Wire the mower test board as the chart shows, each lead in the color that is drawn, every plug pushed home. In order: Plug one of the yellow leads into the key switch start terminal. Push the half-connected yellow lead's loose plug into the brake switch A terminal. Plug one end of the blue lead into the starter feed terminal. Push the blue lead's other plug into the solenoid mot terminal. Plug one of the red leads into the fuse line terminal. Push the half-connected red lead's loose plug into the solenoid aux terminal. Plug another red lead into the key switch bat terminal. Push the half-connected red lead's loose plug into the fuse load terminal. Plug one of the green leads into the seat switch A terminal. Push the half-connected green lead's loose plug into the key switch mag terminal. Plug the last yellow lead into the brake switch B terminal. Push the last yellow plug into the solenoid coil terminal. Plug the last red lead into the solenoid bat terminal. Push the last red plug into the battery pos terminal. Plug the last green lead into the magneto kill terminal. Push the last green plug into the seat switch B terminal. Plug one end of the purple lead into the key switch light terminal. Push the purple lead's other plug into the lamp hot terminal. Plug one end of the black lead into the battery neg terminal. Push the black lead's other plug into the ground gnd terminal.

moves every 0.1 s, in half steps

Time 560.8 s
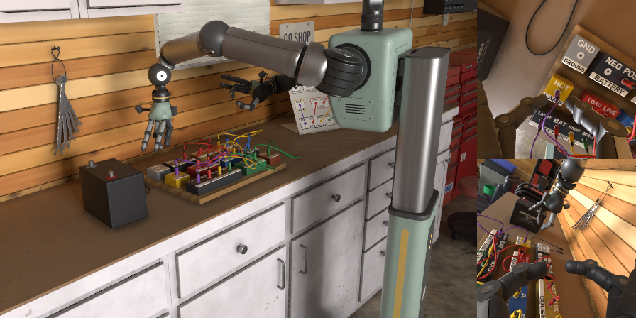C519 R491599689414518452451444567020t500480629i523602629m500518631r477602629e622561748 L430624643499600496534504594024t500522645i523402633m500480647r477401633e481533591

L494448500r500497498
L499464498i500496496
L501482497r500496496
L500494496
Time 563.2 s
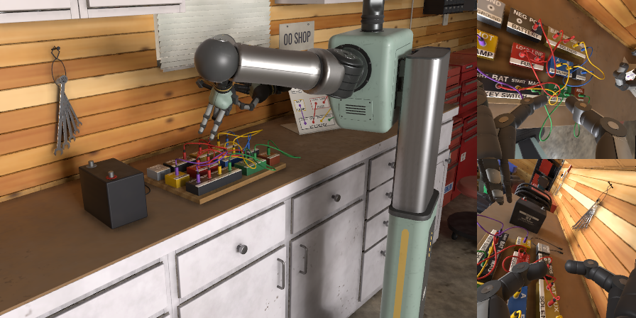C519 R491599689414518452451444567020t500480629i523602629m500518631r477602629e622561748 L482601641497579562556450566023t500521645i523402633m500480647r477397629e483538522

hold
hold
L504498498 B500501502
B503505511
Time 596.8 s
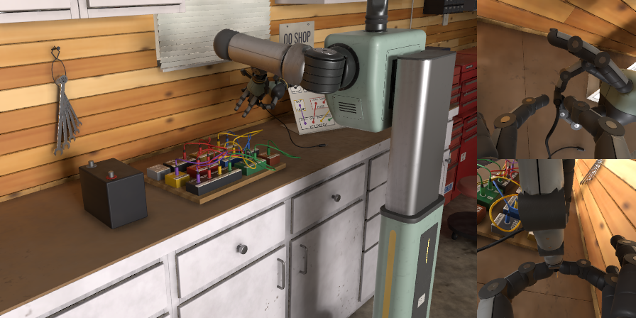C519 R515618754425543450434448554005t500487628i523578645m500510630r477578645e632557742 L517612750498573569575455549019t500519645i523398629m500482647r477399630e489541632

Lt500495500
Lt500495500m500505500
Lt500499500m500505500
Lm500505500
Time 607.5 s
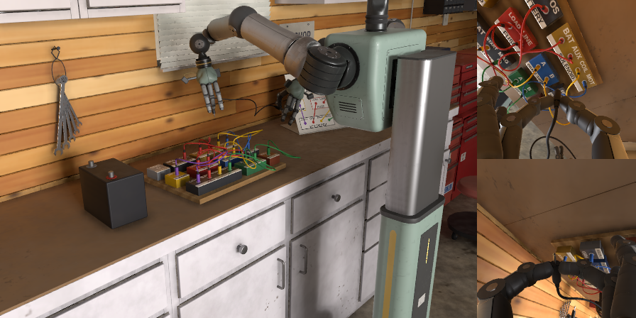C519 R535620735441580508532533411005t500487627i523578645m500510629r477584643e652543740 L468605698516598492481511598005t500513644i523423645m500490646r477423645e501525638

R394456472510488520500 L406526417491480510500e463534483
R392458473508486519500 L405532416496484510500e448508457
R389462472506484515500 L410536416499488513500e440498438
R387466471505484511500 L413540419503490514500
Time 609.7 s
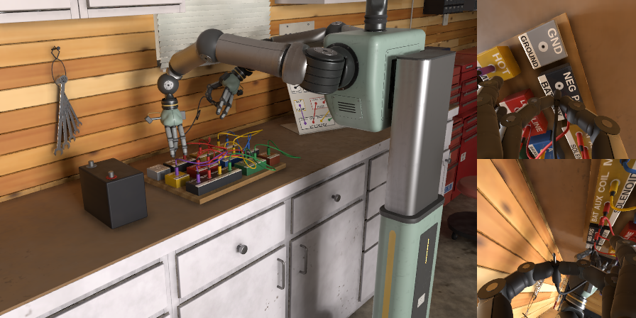C519 R467607719427566483556544429005t500487628i523577645m500509629r477584643e596544732 L435637671502600495466506594005t500513644i523423645m500490646r477423645e478540617

hold
hold
hold
L504500498
L504504498
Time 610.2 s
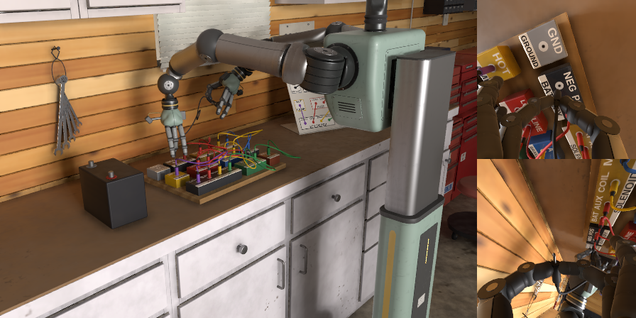C519 R467607719427566483556544429005t500487628i523577645m500509629r477584643e596544732 L435637671502600495466506594005t500513644i523423645m500490646r477423645e478540617

L504506498501500502500
L504508498
L504508498501500502500e500520506
L504508498501500502500e501526508
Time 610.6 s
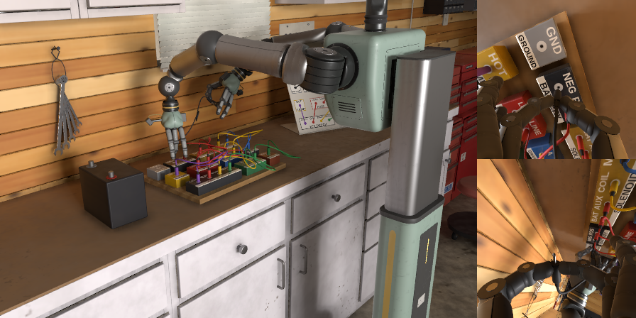C519 R467607719427566483556544429005t500487628i523577645m500509629r477584643e596544732 L435639671501600495466505594005t500513644i523423645m500490646r477423645e477542616

L504508498e501522508
L504508498e505518513
L503508497e505518513
L506508498
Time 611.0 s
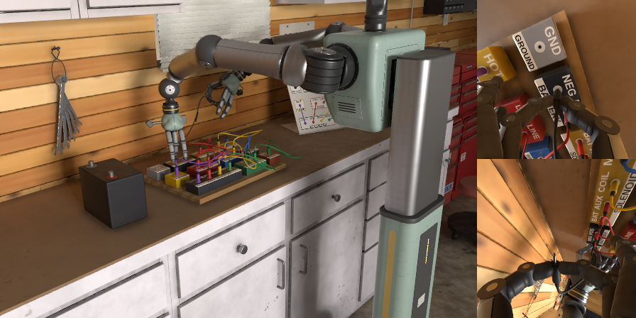C519 R467607719427566483556544429005t500487628i523577645m500509629r477584643e596544732 L435641671501600495466505594005t500512644i523423645m500490646r477423645e477544616

L505510496
L503512497
L503512497
L503514497
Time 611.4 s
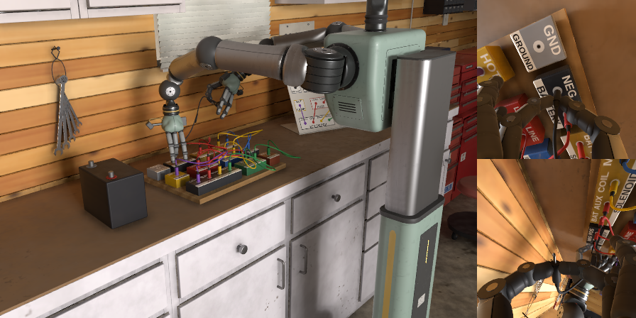C519 R467607719427566483556544429005t500487628i523577645m500509629r477584643e596544732 L435643671501600495466504594005t500512644i523423645m500490646r477423645e477546616

L503516497
Rm500486490 L505518496
R500500500 L505518496
L503514497
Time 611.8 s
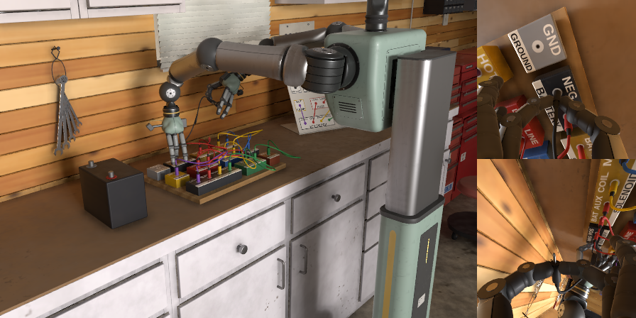C519 R467607719427566483556544429005t500487628i523577645m500509629r477584643e595544732 L435644671500600495466504594005t500512644i523423645m500490646r477423645e477547617

hold
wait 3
Lt500479490
L505508496t500490496m500518492
L505504496t500501500m500501500
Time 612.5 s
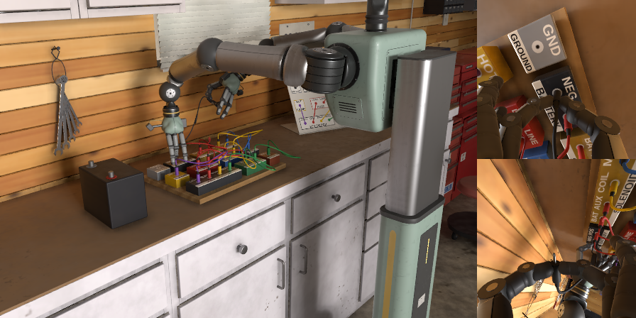C519 R467607719427566483556544429005t500487628i523577645m500509629r477584643e595544732 L435644671500600495466504594005t500512644i523423645m500489646r477423645e477547617

L505500496m500499500
L505496496
L500492496t500500499
L497488493t500501500m500499500
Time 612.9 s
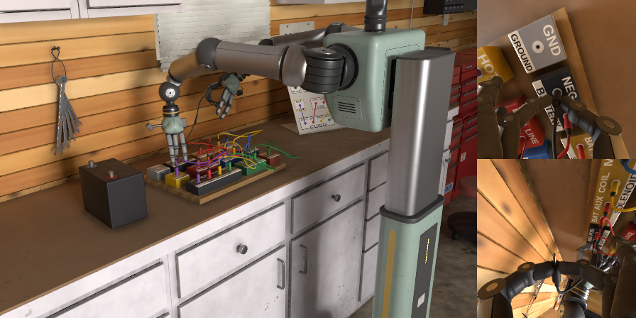C519 R467608720427566483556544429005t500487628i523577645m500509629r477584643e596544732 L434644671501600495466505594010t500514644i523423645m500487646r477423645e477546617

L490480491t500505500i500497499m500495500r500497499
L483470490t500508501i500487493m500492500r500487493
L475456493503502501500t500506501i500486492m500494500r500486492
L469444498508504503500i500486492r500486492
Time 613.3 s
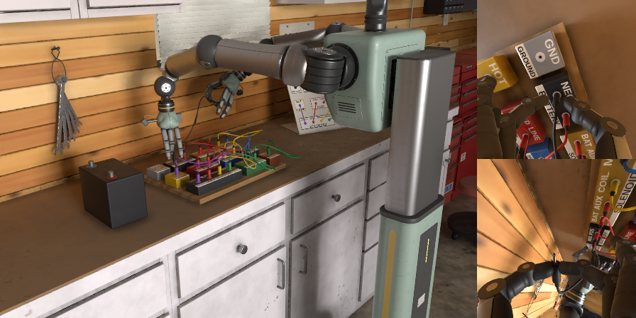C519 R467607719427566483556544429005t500487628i523577645m500509629r477584643e596544732 L431639670500600495466504594020t500519644i523416642m500482646r477416642e477544617

L469436513516512507500i500487491r500488492
L472432531525520509500i500489492r500490493
L478434552538530515500i500493494r500493494e477478443
L485432573550538521500r500495496e470488426
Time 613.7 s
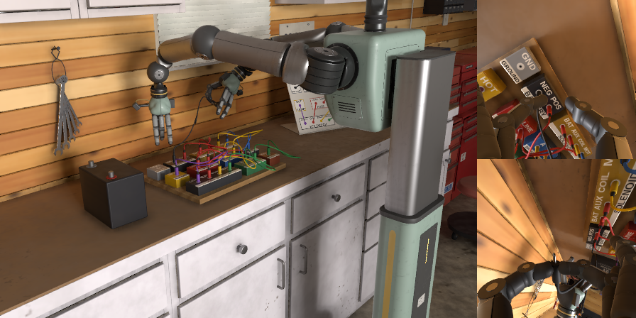C519 R467608720427566483556544429005t500487628i523577645m500509629r477584643e596544732 L423623678494599516482484597023t500521645i523400631m500480646r477399631e474536607

L495432584551544525500i500497497
L508430589549550525500r500497497
L524430590545554525500r500498498
L537430586540558523500
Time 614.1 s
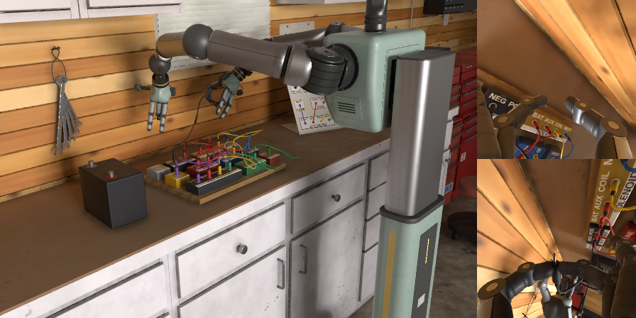C519 R467607719427566483556544430005t500487628i523577645m500509629r477584643e596544732 L423608697490585552522451584023t500521645i523400631m500480646r477399631e470535594

L554432579535564518500r500498498
L569436569529568514500
L583446555525568509500r500497497
L590456541523564504500
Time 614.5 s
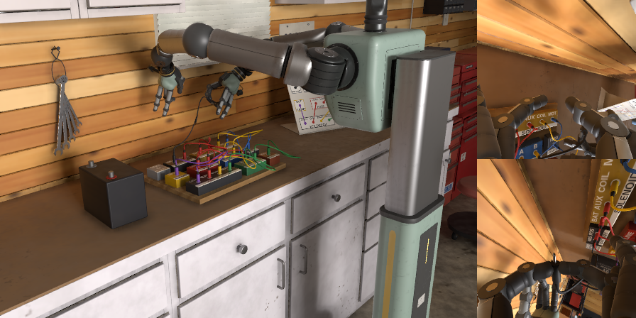C519 R467608719427566483556544429005t500487628i523577645m500509629r477584643e596544732 L435596712509572568558441555023t500521645i523400631m500480646r477399631e470534595

L587472527520556501500
L575488515514542498500
L556502505508526499500
L536508498504512498500
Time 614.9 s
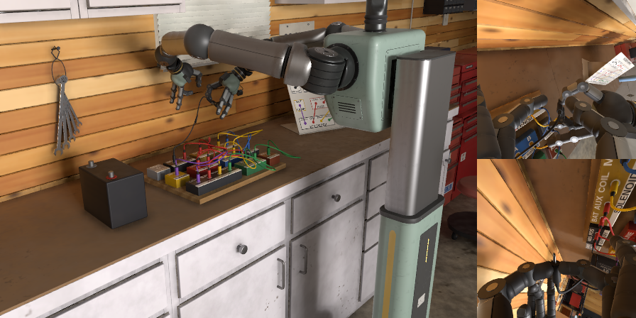C519 R467608719427566483556544429005t500487628i523577645m500509629r477584643e596544732 L454591717535564569574436521023t500521645i523400631m500480646r477399631e470535597

L520506496502504499500
hold
hold
hold
hold
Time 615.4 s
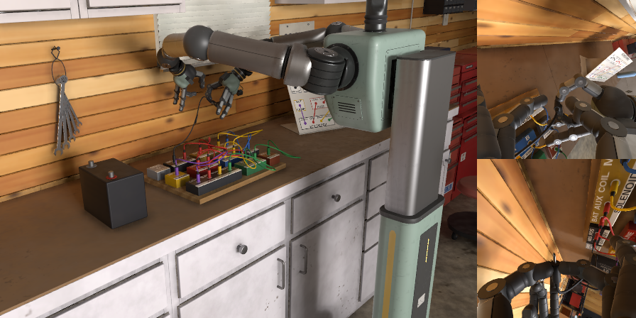C519 R467608719427566483556544429005t500487628i523577645m500509629r477584643e596544732 L456592717537563568574436519023t500521645i523400631m500480646r477399631e470536597

hold
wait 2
L507502501
L512508502502502499500
Rt500506499m500486489 L520516502501502497500
